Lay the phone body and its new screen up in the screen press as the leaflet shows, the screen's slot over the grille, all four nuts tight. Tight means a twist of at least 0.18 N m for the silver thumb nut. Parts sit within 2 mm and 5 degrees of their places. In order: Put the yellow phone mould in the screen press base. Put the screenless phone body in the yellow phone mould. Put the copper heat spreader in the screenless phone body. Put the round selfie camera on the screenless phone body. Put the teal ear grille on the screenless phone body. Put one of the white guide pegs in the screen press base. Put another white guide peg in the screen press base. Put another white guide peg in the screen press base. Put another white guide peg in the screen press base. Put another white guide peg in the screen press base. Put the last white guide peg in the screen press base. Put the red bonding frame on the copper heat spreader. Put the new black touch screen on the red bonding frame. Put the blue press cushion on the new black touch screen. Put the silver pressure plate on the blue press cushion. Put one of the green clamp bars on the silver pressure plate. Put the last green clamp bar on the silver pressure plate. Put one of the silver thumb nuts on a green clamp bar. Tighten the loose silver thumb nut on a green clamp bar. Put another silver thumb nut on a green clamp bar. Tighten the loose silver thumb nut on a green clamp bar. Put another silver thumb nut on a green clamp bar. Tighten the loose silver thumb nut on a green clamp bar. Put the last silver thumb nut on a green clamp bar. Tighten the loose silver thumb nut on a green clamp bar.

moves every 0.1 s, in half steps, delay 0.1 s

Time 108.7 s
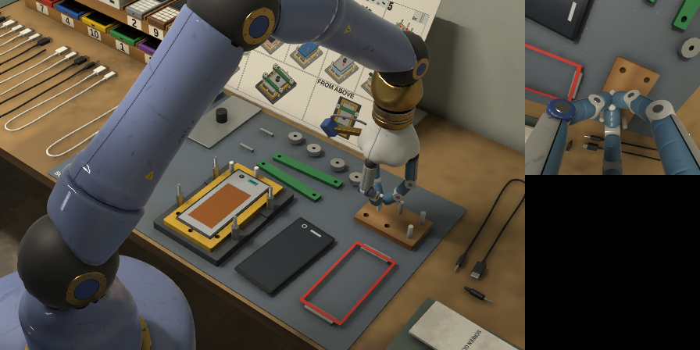C541 R550700468501600500573500569002t500491646i507504646m491505646e493596425

R405490534500516503500
R404492532499516501500
R403492533500516500500
R407494532500516500500
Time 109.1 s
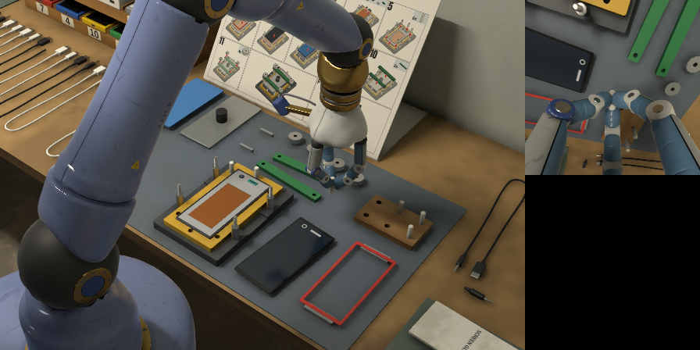C541 R531698475501600500580500560002t500491646i507504646m491505646e482590426

R413498530500514503500
R430512524500512503500
R450526517499508501500
R471530510500504500500
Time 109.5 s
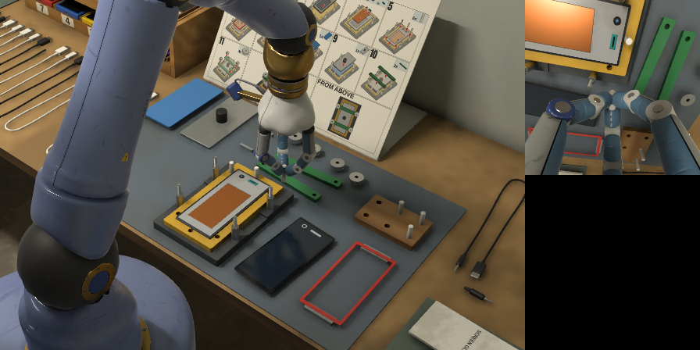C541 R513698481501600500586500551002t500491646i507504646m491505646e474587428

R488524505501502501500
R497512500
Ri484492490m515490490
R500500500
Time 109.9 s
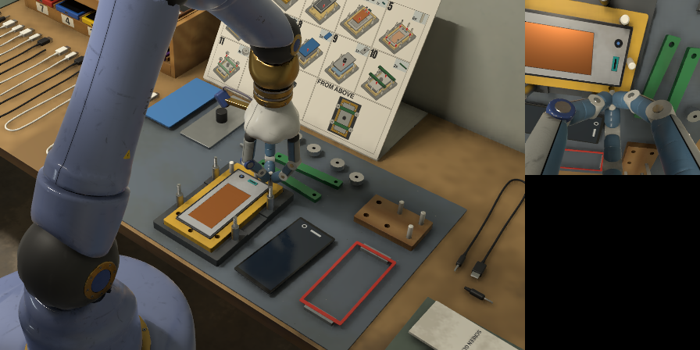C541 R509703483500600500587500549002t500491646i507504646m491505646e474588430

hold
hold
hold
R501506499499500501500
R501514499500500503500
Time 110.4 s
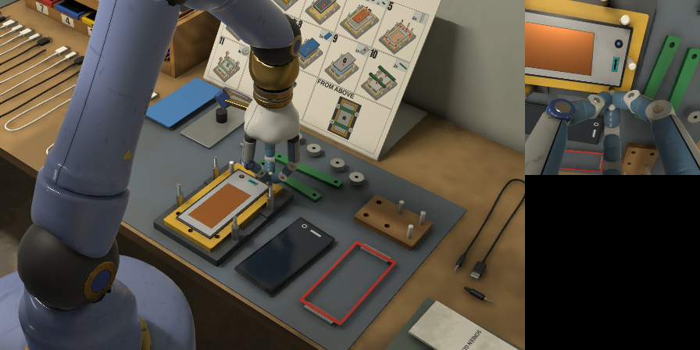C541 R509703483500600500587500550002t500491646i507504646m490505646e474589430

R500516500500500503500
R500512500
R500512500
R500514500
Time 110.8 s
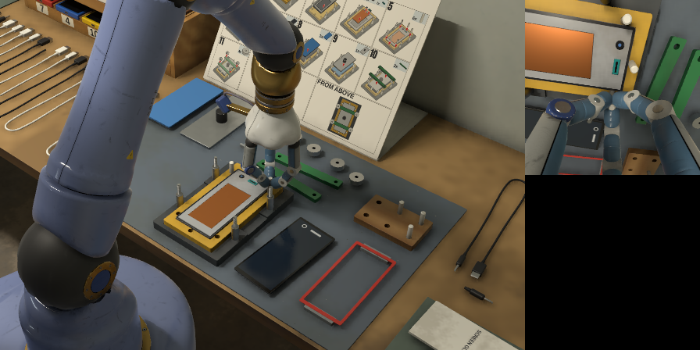C541 R509706483499600499587502550002t500491646i507504646m490505646e476590431

hold
R500502500
hold
hold
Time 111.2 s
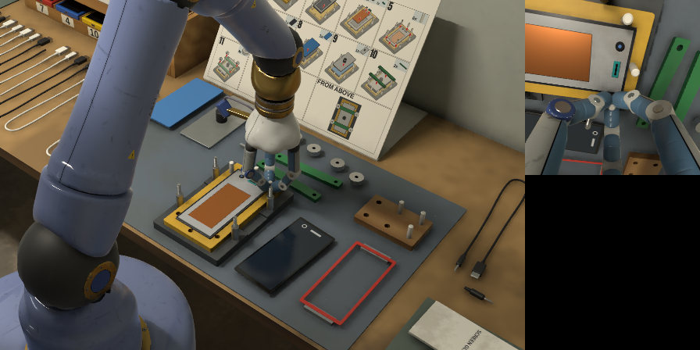C541 R509707483499600499587502550002t500491646i507504646m490505646e476590432

Rt500506497i492496495m508495495
Rt500501500i499500500m501500500
Rt500499500i501500500m499500500
Rt500498500i501501500m499501500
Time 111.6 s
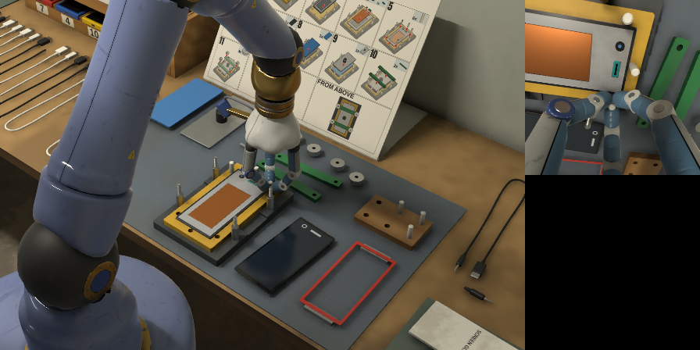C541 R509707483499600499587501550005t500490647i508505647m489506647e476590432

Rt500498499i501501499m499501499
Rt500498499i502501499m498501499
Rt500494500i507504500m495503500
Rm496503500
hold
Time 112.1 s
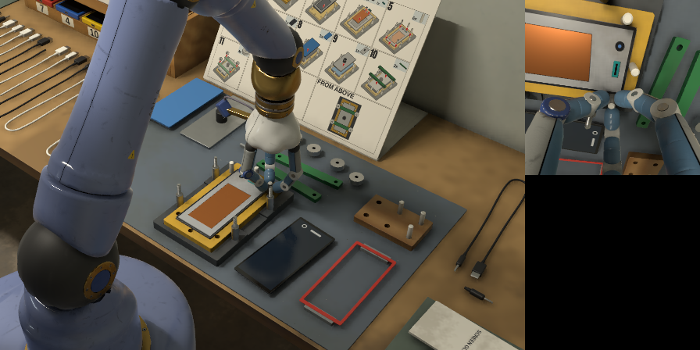C541 R509707483499600499587501550012t500486646i511506646m487507646e476590432

hold
R500494500t500499500
R500482500
R500474500
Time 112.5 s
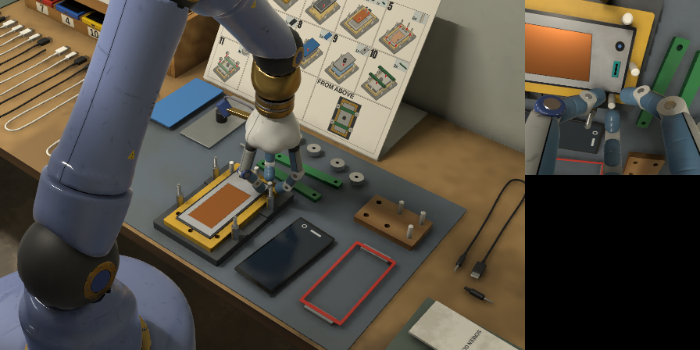C541 R509707483499600499587501550020t500483646i516509647m484509646e476590432

R500474500
R500480500
hold
hold
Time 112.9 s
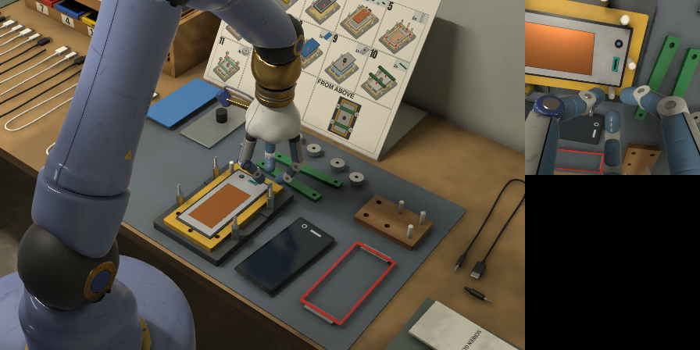C541 R509703483499600500587501550020t500482646i516509647m484509646e475589430

hold
R503486500t500499500
R510472499500498500500
R528464495500492500500
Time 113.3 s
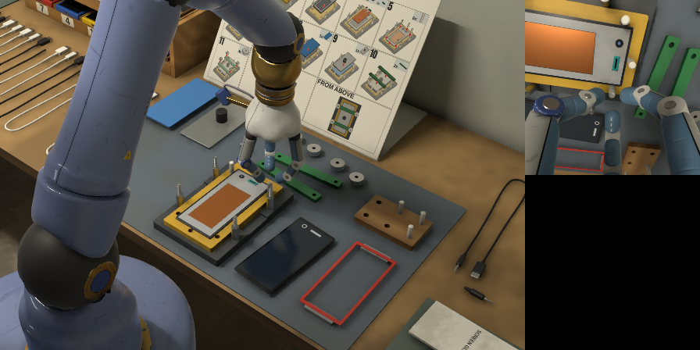C541 R509702483499600499587502550020t500482646i516509647m484509646e474588429

R550466492500486500500
R574480488500478500500
R592494485500472500500
R602502484500470497500
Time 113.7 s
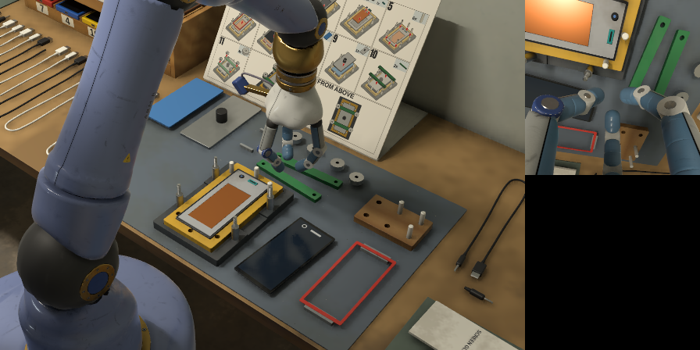C541 R516695481499600500583501556021t500481646i516509647m484509646e477588427

R604502482500470497500e558528498
R604502482500470497500
R605504484501470499500
R601510485501472499500
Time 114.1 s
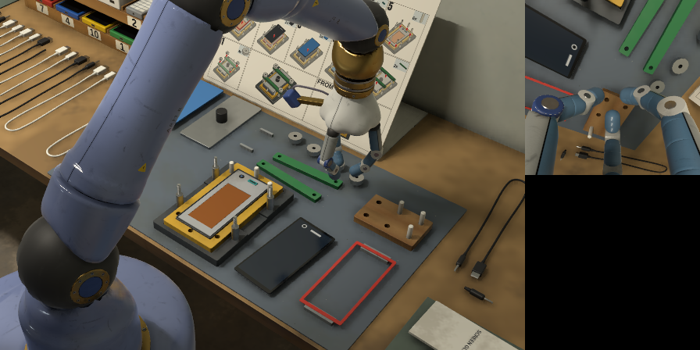C541 R541695477499600499567501574021t500481646i516509647m484509646e489594427

R592516485500474497500
R570530487500480497500
R546542493500486497500
R521540496
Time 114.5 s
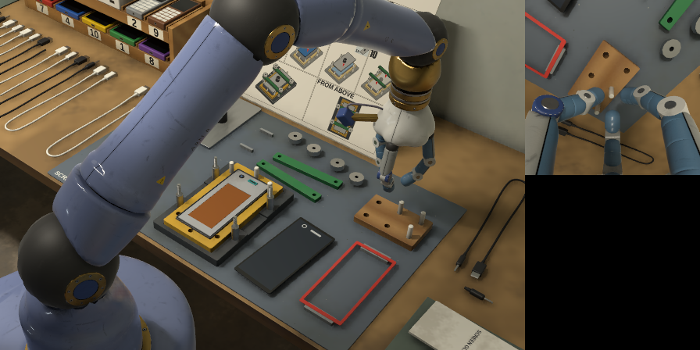C541 R559699474499600499552501585021t500481646i516509647m484509646e501604428

R509528497501498499500
R501512499
R500504500
hold
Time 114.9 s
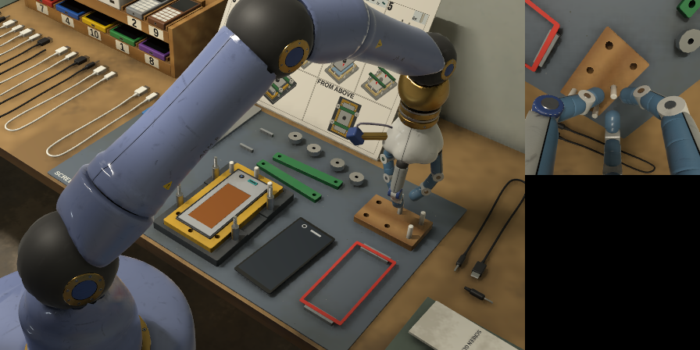C541 R562705473500600499549501587021t500481646i516509647m484509646e504607429

hold
R499510501t500502500i497498499m502499500
R499522501t500504500i495497499m504498500
R500524500t500504500i495497500
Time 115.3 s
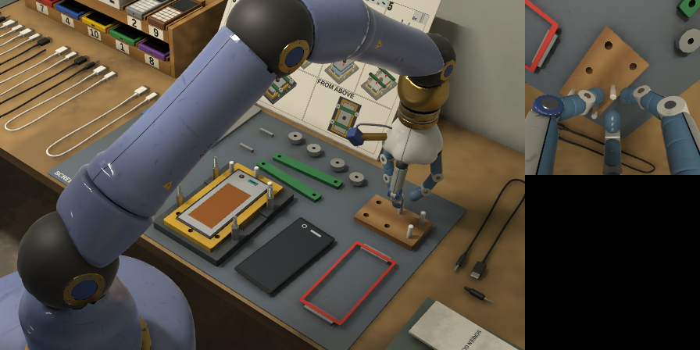C541 R562706473500600499549500587020t500482646i515509647m484509646e504607429

R501520499t500504500i496498500m504498500
R500512500t500504500i496498500m504498500
Rt500504500i496498500m504498500
Rt500504500i496498500m504497500
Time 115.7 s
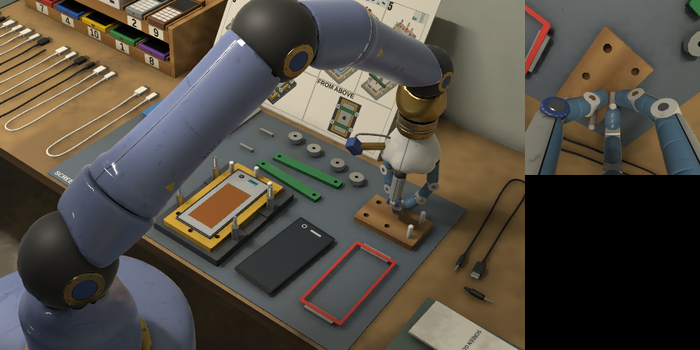C541 R562710473500600499549501587009t500487646i510506646m489507646e505609430

Ri498499500m502499500
Rt500504498i494496496m506496496
Rt500508495i488493492m512493492
Rt500512493i484491489m516491489
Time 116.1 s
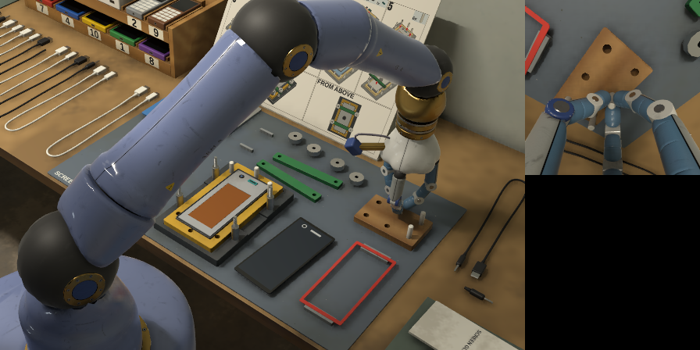C541 R562710473500600499549500587005t500489647i508505647m491506647e505609430

hold
R500496500
R500484500m514491491
R497466500501498499500
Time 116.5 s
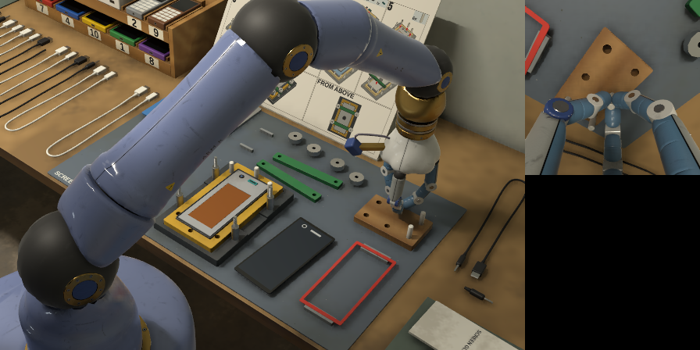C541 R562710473500600499549501587003t500490646i507504646m492505646e505609430

R485450498501496499500
R465444497500494500500
R435458498499490501500
R410476497499486501500
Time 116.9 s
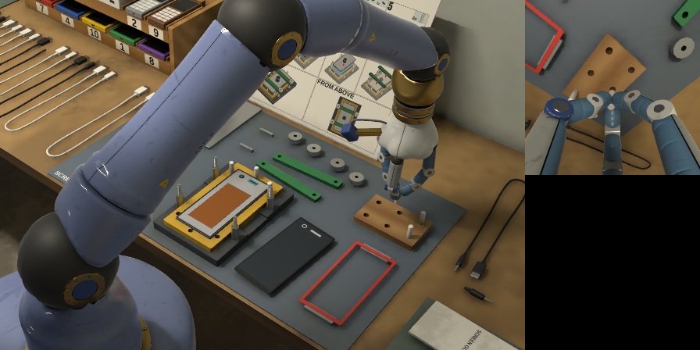C541 R560702473501600500548499588003t500490646i507504646m492505646e501603427

R396488494500484500500
R390492493500482500500
R387494493499482501500
R386494495499482501500
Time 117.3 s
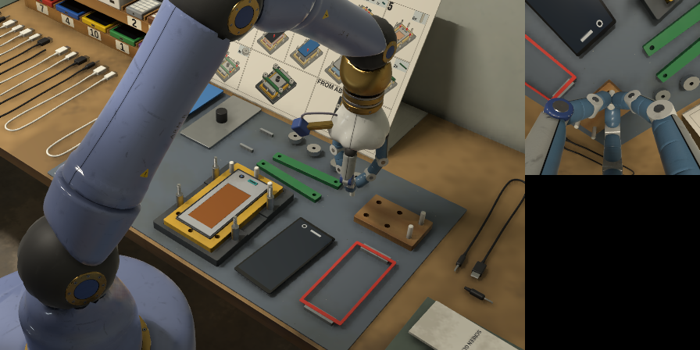C541 R538697472502600500537499593002t500490646i507504646m492505646e488592423

R387494493499482501500
R387494493499482501500
R388494495499482501500
R387494496500482503500
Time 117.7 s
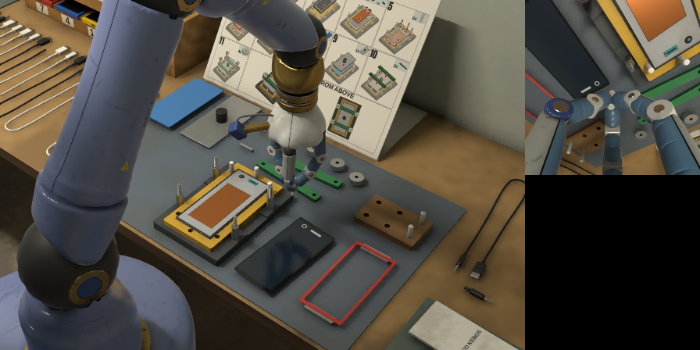C541 R518696471502600500526499597002t500490646i507504646m492505646e475585419

R387494493498482504500
R387496493497482503500
R390498496499482501500i486491491
R397504495500482503500
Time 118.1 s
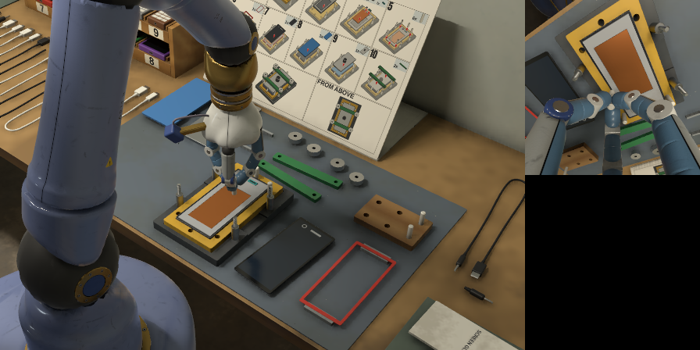C541 R494695470501600500513500599002t500490646i507504646m492505646e463580414

R417518496500486503500
R441534498500490503500
R467536500
R486530500
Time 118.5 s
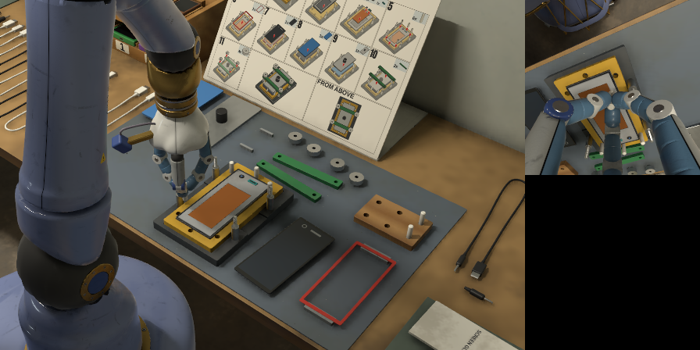C541 R473699470501600500501500600002t500490646i507504646m492505646e458579413

R497516500
hold
R500500500
hold
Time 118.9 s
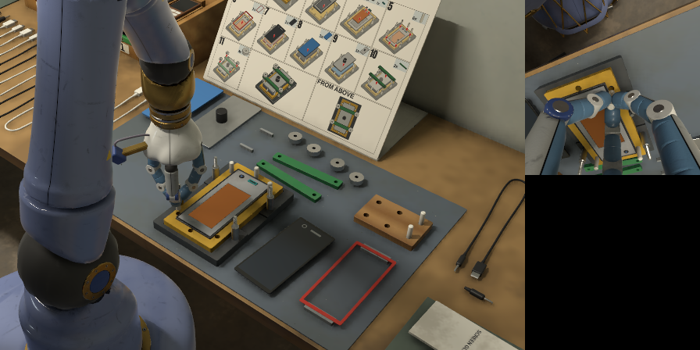C541 R472703470500600500501500600002t500490646i507504646m492505646e460580416

hold
R500506500496500501500
R500512500493500504500
R501514501493500504500
R501512501
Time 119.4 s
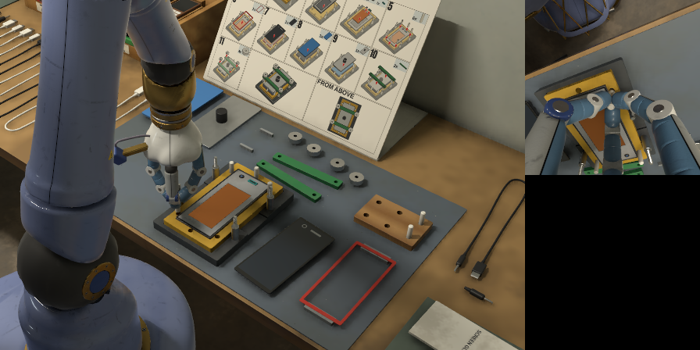C541 R471704470499600498501502600002t500490646i507504646m492505646e462581418

R500512500
R500514500
hold
hold
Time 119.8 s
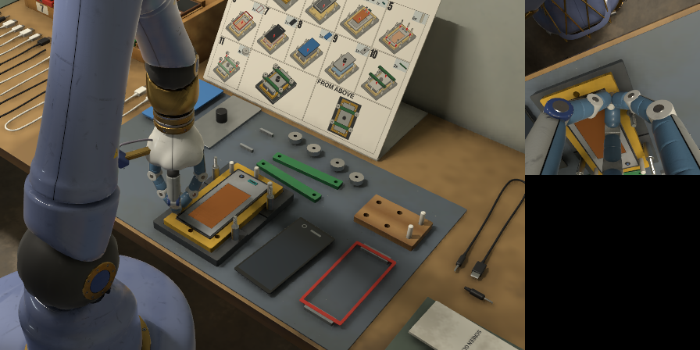C541 R472707470498600495501505600002t500490646i507504646m492505646e464582421

hold
Rt500506497i493496496m507496496
Rt500499500i499500500m501500500
Ri501500500m499500500
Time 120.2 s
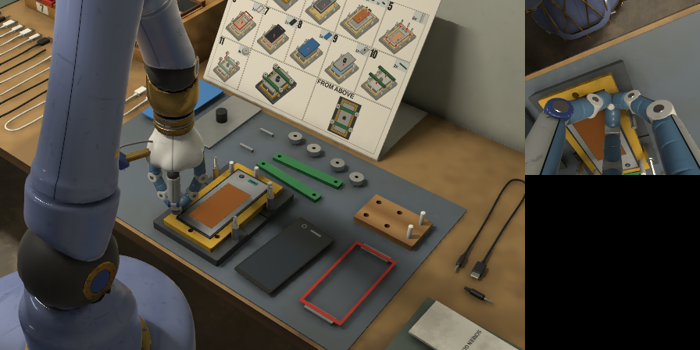C541 R472708470498600496501505600003t500490646i507504646m491505646e464582421

Rt500499500i501501500m499501500
Rt500498499i502501499m499501499
Rt500498499i502501499m498501499
Rt500495500i507504500m495503500
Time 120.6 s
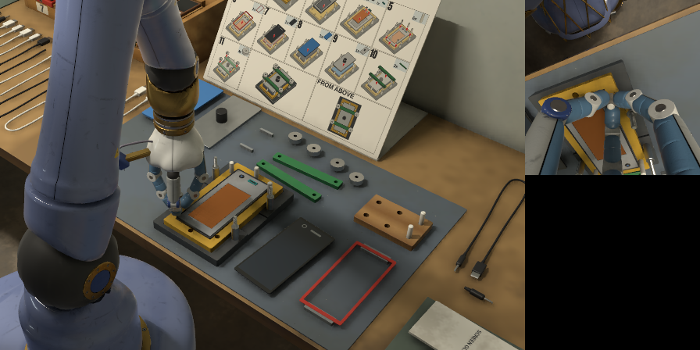C541 R472708470498600496501504600007t500487646i509505646m489506646e464582421

hold
Rt500497501
hold
R500494500
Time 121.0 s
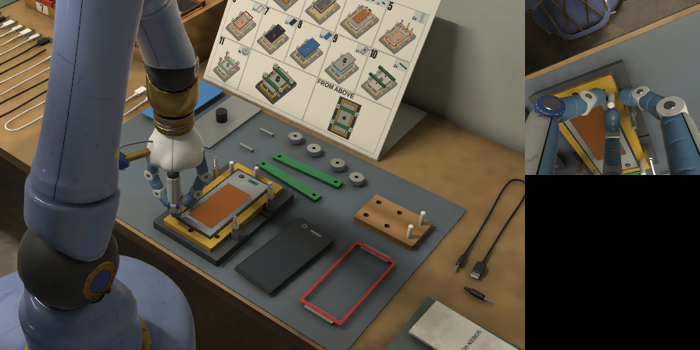C541 R472707470498600496501504600019t500483646i515508646m485509646e464582421

R500482500
R500474500
R500474500
R500482500
